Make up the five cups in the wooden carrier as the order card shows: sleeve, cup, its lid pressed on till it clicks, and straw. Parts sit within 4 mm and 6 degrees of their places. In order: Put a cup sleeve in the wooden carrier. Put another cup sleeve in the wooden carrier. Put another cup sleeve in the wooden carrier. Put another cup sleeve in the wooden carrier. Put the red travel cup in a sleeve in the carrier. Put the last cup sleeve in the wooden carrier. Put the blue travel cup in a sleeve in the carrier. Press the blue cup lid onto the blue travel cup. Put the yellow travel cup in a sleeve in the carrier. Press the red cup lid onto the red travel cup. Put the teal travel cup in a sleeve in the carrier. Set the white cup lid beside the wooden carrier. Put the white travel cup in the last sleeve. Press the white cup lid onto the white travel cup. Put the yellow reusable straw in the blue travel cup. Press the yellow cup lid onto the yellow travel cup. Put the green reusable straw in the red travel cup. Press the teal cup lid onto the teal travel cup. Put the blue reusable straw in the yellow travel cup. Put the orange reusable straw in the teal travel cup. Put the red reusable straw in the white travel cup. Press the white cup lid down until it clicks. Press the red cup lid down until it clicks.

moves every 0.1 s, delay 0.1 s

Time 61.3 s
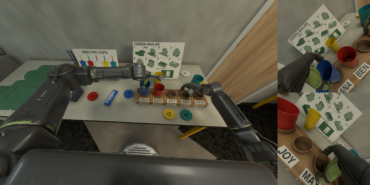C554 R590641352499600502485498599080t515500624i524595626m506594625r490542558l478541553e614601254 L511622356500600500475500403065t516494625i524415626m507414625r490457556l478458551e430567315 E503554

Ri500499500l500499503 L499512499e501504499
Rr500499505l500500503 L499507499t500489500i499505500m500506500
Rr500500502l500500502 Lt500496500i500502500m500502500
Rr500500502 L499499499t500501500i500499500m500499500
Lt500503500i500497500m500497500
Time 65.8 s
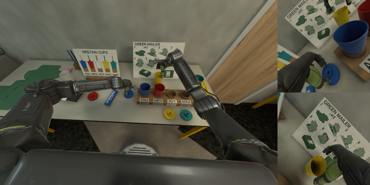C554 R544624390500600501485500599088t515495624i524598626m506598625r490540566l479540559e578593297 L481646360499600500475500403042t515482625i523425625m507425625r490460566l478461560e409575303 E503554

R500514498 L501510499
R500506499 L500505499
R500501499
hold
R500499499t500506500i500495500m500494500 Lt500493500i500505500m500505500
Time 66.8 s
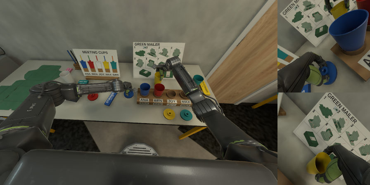C554 R544630390500600501485499599066t515505624i524587626m506586626r490540566l479540559e578595296 L481651361499600500475500403026t515474624i524433625m507432625r490460566l478461560e410576303 E503554

Rt501510500i500499500m500497499r500500498l500500499 Lt501489497i499504499m500504498
Rt501517500i499496500m500495499r500500497l500500497 Lt501489497i499505499m500506498r500500497l501500497
R501497498i499494500m500493499 L500498499i500506499m500507498r500500497l501499497
R502488497i499492500m500492499r500500497 L500487499
R504477495500500501500t500514499m500491499r500500497l501501498 L500472499r500500497l500500498
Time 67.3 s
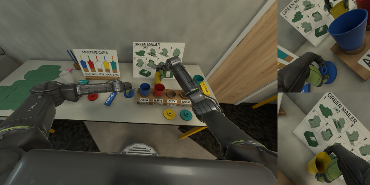C554 R545630389500600500485500599065t516508625i524588626m506587625r490540563l478540556e578595296 L481650360499600500475500403022t515471623i523434625m506433624r490460562l479461555e410576303 E503554

R512468489l501501498 L501458499t500494499i499502500m500504499l500500498
R521464482500500500500m500492499r500500497l501501498 L504450498499500500500r500499497l500500498e495474506
R527466477l500500498 L509447498498500500500r500499497l500499498e502471510
R531471474r500501497l500500498 L515448498497500501500t500492498i500504499m500505499
R534476472 L526455497496500501500t500493499r500499498l500499499
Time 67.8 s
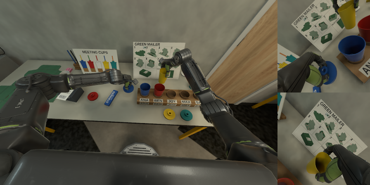C554 R552614383500600501485499599064t515507625i524587626m506586625r490540559l479541554e587593294 L482629360499600499475499403023t515471624i523434625m506433625r490459558l479460553e408565305 E503554

R536481470r500501498l500501498 L537463496495500502500l500499499
R537488469 L544473496494500502500t500492498r499499499
R538493468 L548480495494500501500t500491498m500506499r499499499l500499499e545488518
R538496468r500501499 L543487495495500501500
R537498468 L534492496495500502500
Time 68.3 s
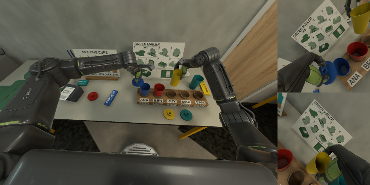C554 R574605365500600501484499599064t515507625i524587626m506586625r490541557l478542551e607593278 L505610358497599488475488404022t515471624i524435625m506433625r490458556l478458551e429555316 E503554

R531501472 L521503497496500501500
R525504477 L509512499498500500500
R516507484 L501511500
R509509490
R505508494 L499499499
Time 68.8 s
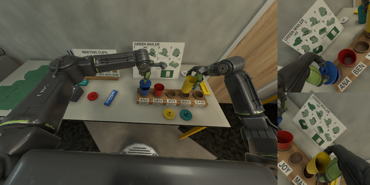C554 R588608353500600501484499599064t515507625i524587626m506586625r490542556l478542551e616593264 L513613358495598483475483405022t515471624i524435625m506433626r490458556l478458551e436557318 E503554

R503505496
R501502498
R500500499
hold
hold
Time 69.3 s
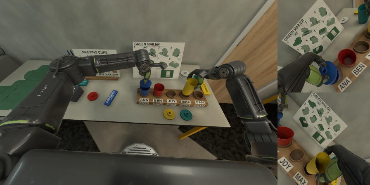C554 R590611352500600500484500599064t515507625i524587626m506586625r490542556l478542551e616594263 L513613358495598483475483405022t515471624i524435625m506433626r490458556l478458551e436557318 E503554

hold
hold
R498499499 L497499499
hold
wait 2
R499506499 L498504498
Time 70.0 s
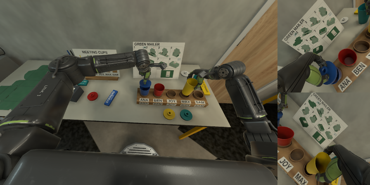C554 R589611352500600500484500599064t515507625i524587626m506586625r490542556l478542551e616594263 L513613358495598483475483405022t515471624i524435625m506433626r490458556l478458551e435557318 E503554

R499515500500500499500 L497510498499500501500
R499523500 L498512499t501491498m500506497r500499500
R499525499 L499510499500500500500
R499524498 L498505496
R499519499 L497501493
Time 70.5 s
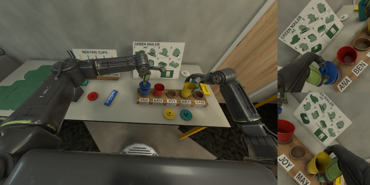C554 R590623352501600500484500599064t515507625i524587626m506586625r490542556l478542551e615598259 L512618357494598483475482405022t515472624i524435625m507434625r490457556l478458551e435560317 E503554

R499512499 L497499493501500499500
R499506499t500511500i500495500m500494500r499501500 L497500494502500499500
R499502499t500504500i500498500m500498500r500501500 L498501495506500499500
Rt500499500i500501500m500501500r500499500 L499503496509500498500
Rt500497500i500503500m500503500r500499500 L499504497510500497500e493503498
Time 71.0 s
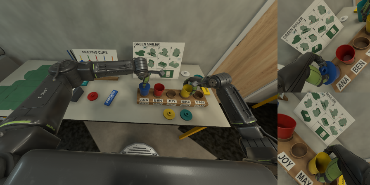C554 R590627353501600500484500599066t515506625i524588626m506587625r490542556l478542551e614599258 L512619355496600491475490404022t515471624i524435625m507434625r490457556l478458551e432562317 E503554

Rt500495500i500505500m500505500 L498505498509500497500
Rt500490500i500509500m500510500r500500503l500499504 L498506499
Rt500493500i500506500m500507500r500499504l500499503 L499509499
Rr500499507l501498506 L498513499t501490497i499504499m499506498
Rl500499503 L497515499t501488497m499507498
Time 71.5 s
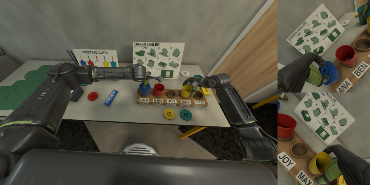C554 R590627353501600500484500599084t515497625i524596626m506596626r490541560l478541554e614599259 L512621356499600500475500403022t515472624i524435625m507434625r490457556l478458551e431563317 E503554

Rr500500504l500500503 L497516499t501486497i499506499
Rr500500502l500500502 L497514499
Rr500500502l501499502 L497508499
Rl501500501 L497500499
Rl500500501 L497491499
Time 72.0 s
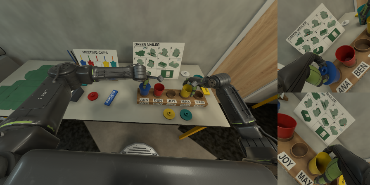C554 R590628353501600500484500599084t515497625i524596626m506596626r490540565l479539559e614599259 L512621356499600499475498403022t515471624i523435625m506434625r490457556l478458551e431563316 E503554

Rl500500501 L497483498501500500500
L499481497t501492498i500504499m500505499e500488502
L499485498
L499491499m500506498
L499494500
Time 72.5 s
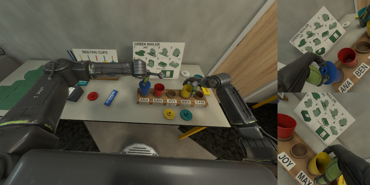C554 R590627352501600500484500599084t515497625i524596626m506596626r490540566l479539560e614599258 L512614355499600499475499403022t515471624i524435625m506434626r490457556l478458551e430559316 E503554

Lt501490497i499504499
L499497499t501488497i499505499m500507498
Lt501486496i499506498m500507497
Lt501487496
Lt501486496i499507498m500508497
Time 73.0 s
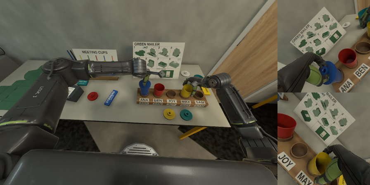C554 R590627352501600500484500599084t515497625i524596626m506596626r490540566l479539560e614599258 L512613355499600499475499403022t515471624i524436625m506434625r490457556l478458551e430558316 E503554

hold
hold
L500509499501500501500
L501517500502500501500
L501517500
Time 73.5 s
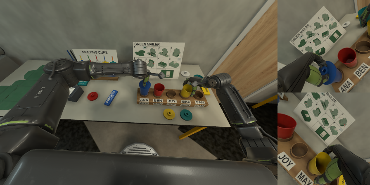C554 R590627352501600500484500599084t515497625i524596626m506596626r490540566l479539560e614599258 L512617355498600501475500403021t515471624i524436625m506434625r490457556l478458551e431560316 E503554

L499512499t501489497i499504499m500506498
Lt500496499i500502499m500502499
L499500499t500501500i500499500m500499500
Lt500503500i500497500m500497500
Lt500505500i500495500m500495500
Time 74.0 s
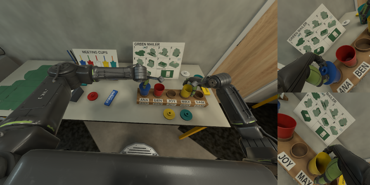C554 R590627353501600500484500599084t515497625i524596626m506596626r490540566l479539560e614599258 L512620356498600501475500403025t515473624i524434625m507432625r490457556l478458551e431563316 E503554

Lt500508500i500492500m500493500r500502504l500502504
Lt500508500i500494500m500495500r500501503l500501503
Lt500507500m500498500r500502507l501502506
R499496499 L499497499r500500504
R499485499 L499488499r500500504l500500503
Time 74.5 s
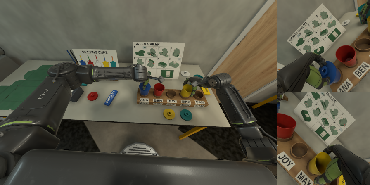C554 R590627352501600500484500599084t515497625i524596626m506596626r490540566l479539560e614599258 L512620355498600501475500403041t515482624i524427625m507426625r490459562l479461556e431562316 E503554

R500473500t500498500i500502500m500502500 L497478499i500498500m500498500r500500502l500500502
R505470505500503500500 L489477498500499500500t500499500r500500502l500500502
R512473511500506500500 L479483499500498500500e482489497
R523483522500510500500 L465494500500497500500r500501501e472492493
R533493532500513500500 L454502500500496500500r500501501l501500501
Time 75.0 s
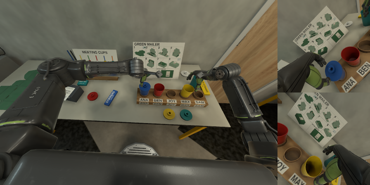C554 R596614359500600500493500600088t515495625i524598626m506598626r490540566l479539560e614594266 L503612356498600501477501403043t515482624i524425625m507424625r490459565l478461559e423557315 E503554

R537498536500515500500 L449508499500495500500
R538500537501516500500 L449511499500495500500r500500501
R535503533501515500500 L449512499500496500500e463502479
R530506527501512499500 L449512499500496500500e462500476
R521509519501509499500 L449513498500496500500e465502474
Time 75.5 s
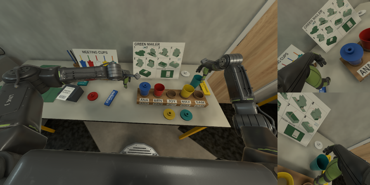C554 R616616377499600500520500598088t515495625i524598626m506598626r490540566l479539560e609589280 L476618355498600501486501401043t515482624i524425625m507424625r490460566l479461560e401559303 E503554

R512511512501506499500 L449513498500496500500e468502473
R506510506 L449512499500496500500e470500472
R503507502500501499500 L449513499499496500500e473499472
R501503501500501500500 L449513499500495500500
R500501500 L449513500500495500500
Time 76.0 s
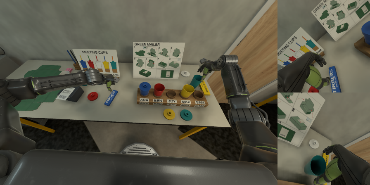C554 R620621381500600500526500597088t515495625i524598626m506598626r490540566l479539560e607588283 L448626354498600500494500400043t515482624i524425625m507424625r490460566l479461560e385559287 E503554

L449513500500496500500
L450513499500496500500
L450514499500495500500
L451515499500495499500
L455517499500496500500
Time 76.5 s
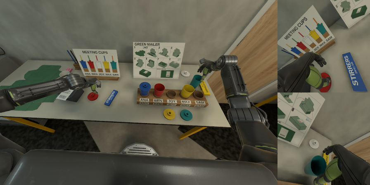C554 R620621381500600500526500597088t515495625i524598626m506598626r490540566l479539560e607588283 L420634354499600500503500400043t515482624i524425625m507424625r490460566l479461560e377559273 E503554

L461518499500497500500e496498492
L473518499500498500500
L484516499
L494510499500499500500
L499502499
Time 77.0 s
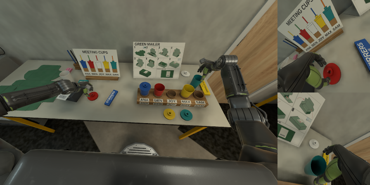C554 R620621381500600500526500597088t515495625i524598626m506598626r490540566l479539560e607588283 L407643354500600500506500400043t515482624i524425625m507424625r490460566l479461560e376559270 E503554

hold
hold
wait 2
R501500499 L502499499
hold
hold
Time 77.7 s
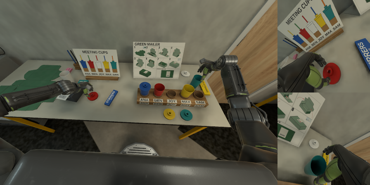C554 R620621381500600500526500597088t515495625i524598626m506598626r490540566l479539560e607588283 L408643354500600500506500400043t515482624i524425625m507424625r490460566l479461560e376559270 E503554

hold
R499509498 L502507500
R498518498501500499500 L504515500
R499519498 L504517500
R500513499 L502514500
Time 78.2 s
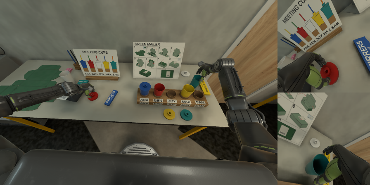C554 R620626381501600501526499597088t515495625i524598626m506598626r490540566l479539560e606590283 L409648354499600500506500400043t515482624i524425625m507424625r490460566l479461560e377561272 E503554

R501506499 L500508499
hold
R500499498
Rt500505500i500495500m500495500 Lt500495500i500505500m500506500
Rt500511500i500489500m500489500 Lt500489500i500511500m500512500
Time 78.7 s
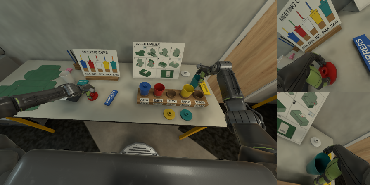C554 R620629381501600501526499597086t515496625i524597626m506597626r490540566l479539560e606591282 L409650355499600500506500400042t515482624i524426625m507425625r490460566l479461560e378563273 E503554

Rt500511500i500489500m500488500 Li500511500m500512500
Rt500510500i500490500m500489500 Lt500488500i500504500m500505500
Rt500503500i500496500m500495500 Lt500496500i500504500m500499500
Ri500501500m500499500 Lt500499499i500501500m500502499
Rt500509500i499499500m500498499r500500498l500500498 Lt501495498i499503499m499506498r500500498l500500499
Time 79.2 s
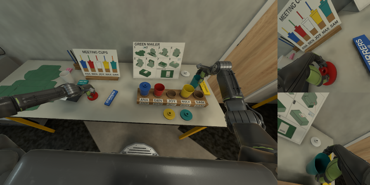C554 R620629381501600501526499597067t515504625i524587626m506586626r490540566l479539560e606591282 L409650355499600500506500400024t515473624i524436625m507433626r490460566l479461560e378563273 E503554

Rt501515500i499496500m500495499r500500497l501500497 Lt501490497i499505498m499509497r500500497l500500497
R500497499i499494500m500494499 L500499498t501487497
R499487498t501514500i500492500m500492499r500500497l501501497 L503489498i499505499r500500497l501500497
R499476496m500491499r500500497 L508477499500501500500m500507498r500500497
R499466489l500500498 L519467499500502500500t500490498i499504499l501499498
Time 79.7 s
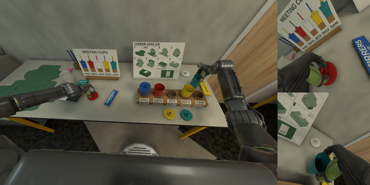C554 R619624380501600501526499597065t515507625i524587626m506586625r490540561l479540555e607590281 L411646354500600499506500400021t515472624i523438625m506435625r490460562l479461556e377561272 E503554

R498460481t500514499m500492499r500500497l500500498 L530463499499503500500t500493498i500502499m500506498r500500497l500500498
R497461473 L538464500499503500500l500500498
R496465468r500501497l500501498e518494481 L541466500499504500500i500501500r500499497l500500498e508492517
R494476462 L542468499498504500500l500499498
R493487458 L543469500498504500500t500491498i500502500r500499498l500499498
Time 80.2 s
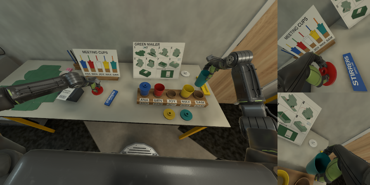C554 R617606366501600502526498596065t515507625i524587626m506586625r490541558l479541553e616588272 L430628355500600498500498400021t515472624i523438625m506435625r490459558l479460553e379557278 E503554

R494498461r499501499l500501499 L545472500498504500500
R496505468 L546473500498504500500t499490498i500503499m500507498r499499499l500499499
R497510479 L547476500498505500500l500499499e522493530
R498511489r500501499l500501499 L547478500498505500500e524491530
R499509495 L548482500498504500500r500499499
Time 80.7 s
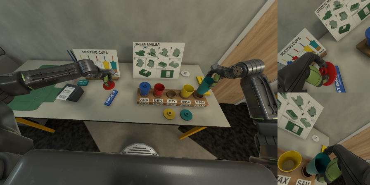C554 R615609352501600501526498597065t515507625i524587626m506586625r490542557l478542551e621590259 L456614356499600494491494401021t515472624i524438625m506435626r490458557l478458551e389553293 E503554

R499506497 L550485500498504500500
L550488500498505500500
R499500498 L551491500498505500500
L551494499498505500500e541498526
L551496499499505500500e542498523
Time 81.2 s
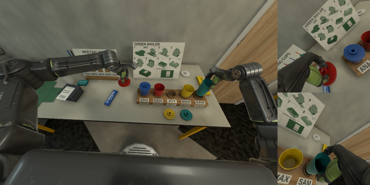C554 R615611351501600501526499597065t515507625i524587626m506586625r490542556l478542551e621591257 L484608356497599490482489402021t514472624i524439625m506435626r490457556l478458551e409552309 E503554

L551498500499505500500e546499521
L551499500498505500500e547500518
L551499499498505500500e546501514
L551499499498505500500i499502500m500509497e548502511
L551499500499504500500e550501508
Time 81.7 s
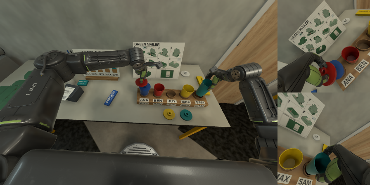C554 R615611351501600501526499597065t515507625i524587626m506586625r490542556l478542551e620591257 L513608357495599486473485405020t515472624i524439624m506435626r490457556l478458551e434552318 E503554

L550501500499504500500e549502504
L547503499499505500500t500489497e549504501
L542506499499504500500t501487497i500503499m500509496e546506498
L530510499499503500500e533508496
L517512499e522507497
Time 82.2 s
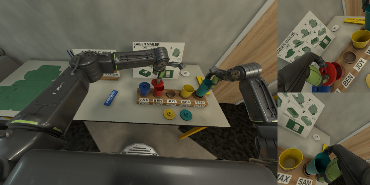C554 R614611351501600501526499597065t515507625i524587626m506586625r490542556l478542551e620591257 L537612357493598483466482408020t515472624i524439625m507435626r490457556l478458551e458555318 E503554

Rt502514500i499493500 L506507499i499502499
R498498499 L500501499
hold
hold
hold
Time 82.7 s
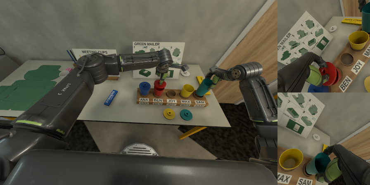C554 R614610351501600501526499597065t516506625i524587626m506586625r490542556l478542551e620591257 L539613357493598484466482408020t515472624i523439624m507435626r490457556l478458551e460555318 E503554

hold
Rt500515499 L498499499
R498498499
L498499498
L498499498
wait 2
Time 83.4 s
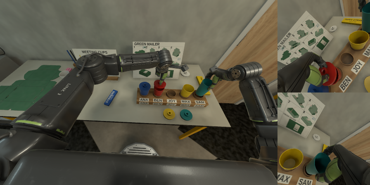C554 R614610351501600501526499597065t516507625i524587626m506586625r490542556l478542551e620591257 L538613357493598484466483408020t515472624i523439624m507435626r490457556l478458551e459555318 E503554

R501500499 L500503499
R502503499501500501500 L500507498499500500500
R501506499 L500509498
R500510499 L500508498
R499518499t499514499 L498505496
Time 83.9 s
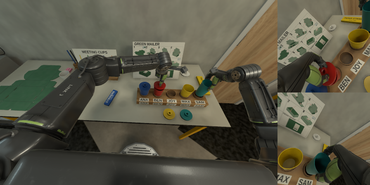C554 R615614351500600502526498597065t516507625i524587626m506586625r490542556l478542551e620592256 L539617357493598483466481408020t515472624i523439624m507435626r490457556l478458551e460557317 E503554

R499524500 L497501494
R499523499 L496499493501500500500
R499518499 L497500494503500499500
R499512499 L497501496506500498500
R499507499t501511500i500495500m500495499 L498502496509500497500t499488497i500502500m499510496
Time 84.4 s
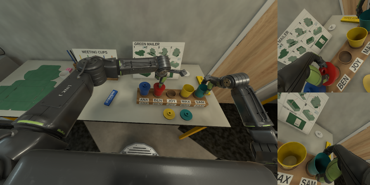C554 R615625352499600502526498597065t514506624i524587626m506586625r490542556l478542551e618596253 L538618355494599488466487407020t515472624i523439624m507435626r490457556l478458551e457558318 E503554

Rt500504500i500498500m500498500 L498503497509500496500
Rt500499500i500501500m500501500 L498505498508500496500
Rt500497500i500503500m500503500 L499507498505500498500
Rt500495500i500505500m500505500 L499510499
Rt501491500i500510500m500511500r500500503l501498503 L498513499
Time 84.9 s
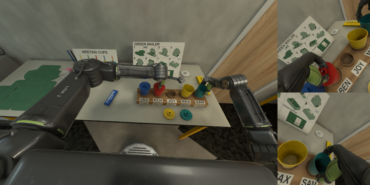C554 R615626352500600502526498597071t514503624i524590626m506589625r490542556l478542551e618596254 L538620355499600500465500406020t514472624i523440625m506436625r490457556l478458551e455560319 E503554

Rt501493500i500507500m500508500r500499504l501497504 L498516499t502487497i499503499m500507498
Rt501496500m500504500r500498507l500499504 L498516500
Rr500500504l501498503 L498515500
Rt500501500r500500504l501498503 L498508500
Rr500500502l501499503 L498501499e499497500
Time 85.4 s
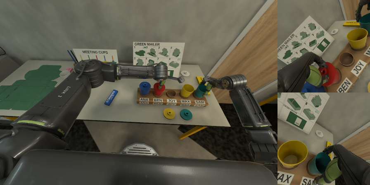C554 R615626352500600502526498597085t515497624i524597626m506597625r490541563l479539557e618597255 L539620355499600499465499406020t514472624i523440625m506435625r490457556l478458551e455560319 E503554

Rr500500502l500500502 L498491499e499491501
Rr500500502 L498483499
Rl500500501 L498481498
Rr500499501 L498485497t500492498i500502499m500507498
L499490498
